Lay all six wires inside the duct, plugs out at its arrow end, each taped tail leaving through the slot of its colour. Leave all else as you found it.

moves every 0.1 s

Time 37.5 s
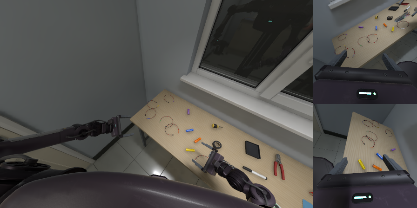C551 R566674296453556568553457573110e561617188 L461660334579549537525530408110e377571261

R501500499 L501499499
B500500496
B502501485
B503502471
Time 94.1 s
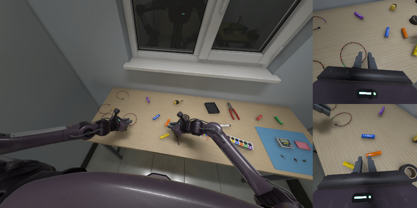C551 R521662335445572542560499580016e596615239 L453660343538569562585501447016e377567264

R464500506498484498500e479500540 L453499503502482499500
R470500505499487499500 L453499503501482499500
R479499503499490499500 L453498504502482500500
R488499501499494499500 L454499503502482500500
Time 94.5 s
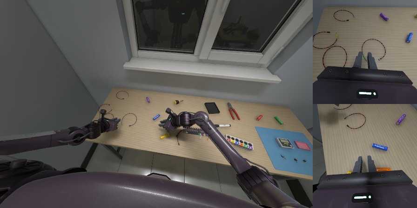C551 R507662338439574528542500591016e589615253 L432660345520567571596501472016e375561259

L453499503502481500500
L454500503501482500500
L455503503501482500500
L456507503502482500500
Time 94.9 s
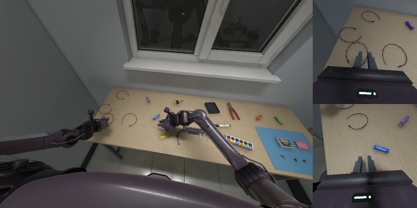C551 R506662338439574527540500592016e588614255 L411661347500566575600500500016e374558258

R500500499 L461512502502483500500
L467514501501486500500
L476511501501490501500
L486507500501493501500
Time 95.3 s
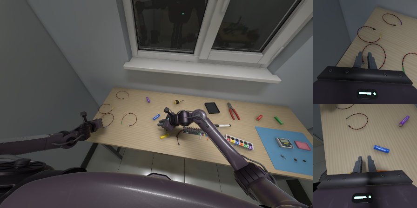C551 R506662338439575527540500591016e588614255 L396667348483564575598500521016e375561259

L494503499500496500500
L499500499
R501499499
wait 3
R502499499 L502499499
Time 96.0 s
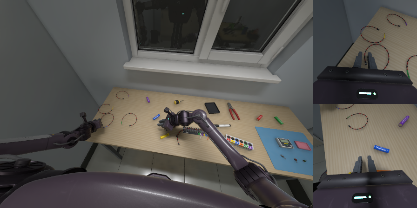C551 R506662338439574527540500591016e588614255 L394668348481564574597500525016e375562259

R503500499 L503499499
hold
hold
hold
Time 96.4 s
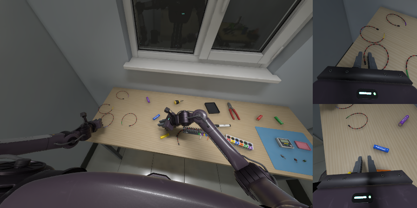C551 R507662338439574527540500591016e588614255 L394668348481564574597500525016e375562259

L500504502
L499510506
L498514508
L497516508500500500495
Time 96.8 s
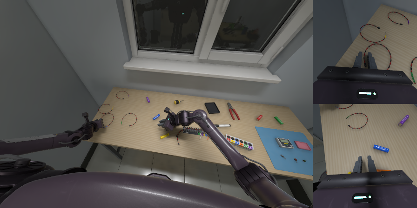C551 R507662338439575527540500591016e588614255 L393673351481564574597500525016e376567261

L498512504
L500506501
L501502499
R501499499 L501500498500500501497
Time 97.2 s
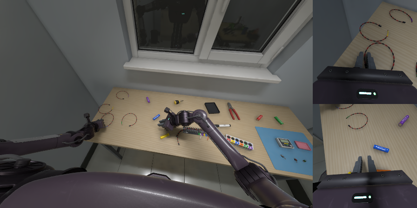C551 R507662338439574527540500591016e588614255 L393676352481564574597500525006e377570262

hold
L501499499500500500497
hold
hold
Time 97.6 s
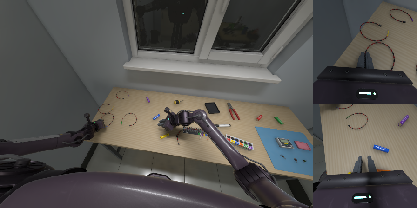C551 R507662338439574527540500591016e588614255 L393676352481564574597500525003e377570262

L501495499
L502490500
L504483500500502500505
L507477500500504500500
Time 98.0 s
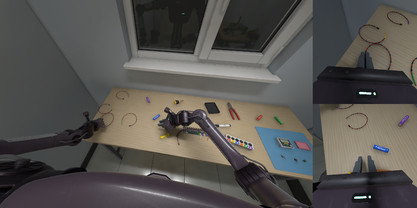C551 R507662338439574527540500591016e588614255 L394672352482564574597500524003e377567261

L510469500500507500500
L513463500500509500500
L517460499500512500500
L522458498500515500500
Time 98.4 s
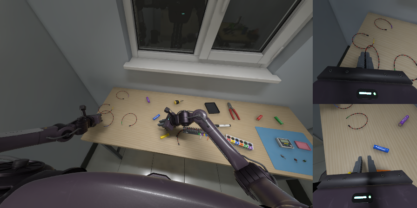C551 R507662338439574527540500591016e588614255 L401655353494564576600500507003e374555257

L527461494500516500500
L531466491500516500500
L535473487500517500500
L539479484500517500500
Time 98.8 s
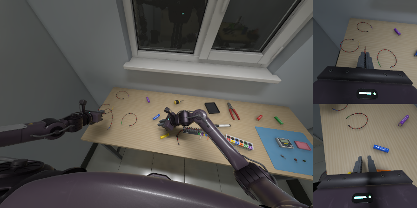C551 R507662338439574527540500591016e588614255 L415641348513565575598501482003e374543252

L542486482500517500500
L544492480500517499500
L546496479500516499500
L547498479500516500500
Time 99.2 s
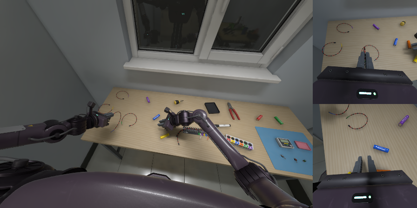C551 R507662338439574527540500591016e588614255 L435638340532565569591500458003e374541251

L547499479500517500500
L547499478500517500500
L546500477500517500500
L547499478500517500500
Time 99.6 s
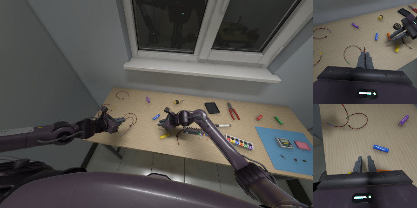C551 R506662338439574527540500591016e588614255 L455638331549565559576501436003e374545254

L547499478500517500500
L546500478500516500500
L544501480500516499500
L542503482500517500500
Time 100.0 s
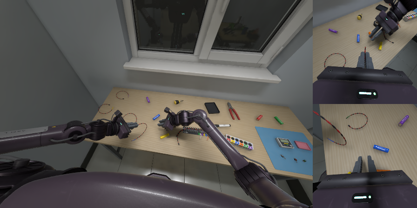C551 R506662338439574527540500591016e588614255 L475639322562564544558500418003e374555258

L536508487500517500500
L529513493500517500500e509529518
L520518503500516500500e511527520
L513521513500515500500
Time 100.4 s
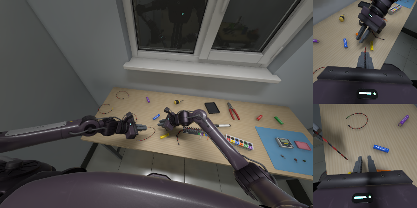C551 R506662338439574527540500591016e588614255 L487646322572564527535501406003e378567265

L505526521499513500500
L499528528500511500500
R499502499500499500500 L495530531500508500500
R497505500500498500500 L494531531500505501500
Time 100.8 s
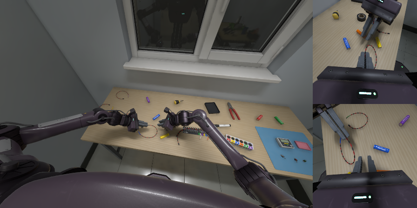C551 R506663338439575526540500592016e588614255 L486659334575564516521500402003e385579274

R495506501 L495531528
R494507501500498500500 L496530523
R493508501501497500500 L496527516
R493508501501498501500 L498522511
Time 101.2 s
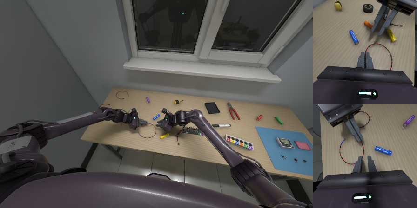C551 R503666339438575525537500593016e585614257 L484671343575565515519500402003e392586280

R496506500500499500500 L499515507
R498503500500499500500 L500509503
L500504501
R500500499
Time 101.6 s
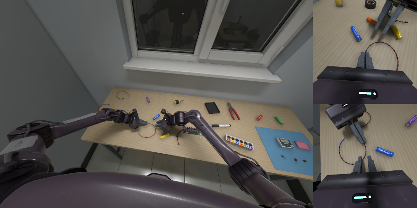C551 R502668339437574524535500594016e584614258 L483676346575565515520500402003e395589282

hold
hold
R495501502
R489504506
R482507510
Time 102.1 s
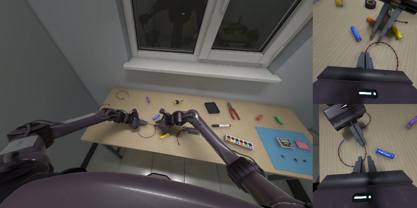C551 R499669341437574524535500594016e581614260 L483676346575565515520500402003e395589282

R477510510
R481511509e485493517
R489511505500500500495e493491515
R496509502e498494510 L501499498
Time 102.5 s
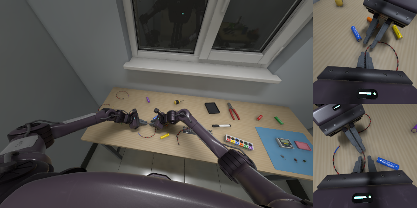C551 R491675345437574524535500594016e576612266 L484676346575565515520500402003e396589282

R499506499e499496506
R500502499500501500500e499497504
R500500499500500500497
R501499499500500500500
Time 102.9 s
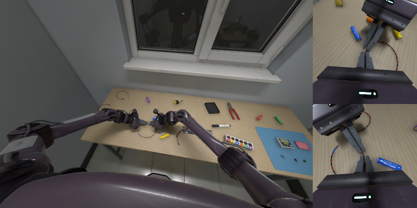C551 R490676345437574524536500593006e576611268 L483676346575565515520500402003e395589282

hold
hold
hold
R500499499500499500500 L495496500500502500500
R500499498500498500500 L487493501500503500500
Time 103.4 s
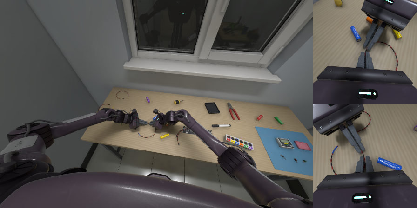C551 R490676345437574523535500594006e576611268 L483675346575565514519500402003e395588282

R500499498500496500500 L475489503500505500500
R500499498500494500500 L467486505500507500500
R500499499500493500500e499490513 L461485507500508500500
R501499499500493500500 L458486507500508500500
